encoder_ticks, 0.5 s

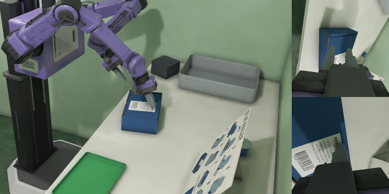R joints 136 -5 25 95 -36 -26 -44, 585 -40 846, 41 12 -90, 87 25 43, 0. L joints 114 19 73 126 33 111 -2, 425 33 905, 63 18 -76, 73 21 65, 28. Torso joints 648. Base. Camera 1028 -1306 1670, -30 81 -51, 92 39 7
3595,1989,2335,3124,1633,1757,1552,0,3348,2259,2876,3485,2422,3310,2027,28,648,0,0,2048

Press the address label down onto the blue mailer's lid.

3582,1987,2333,3117,1633,1758,1550,0,3346,2441,2918,3556,2510,3283,1922,28,649,0,0,2048
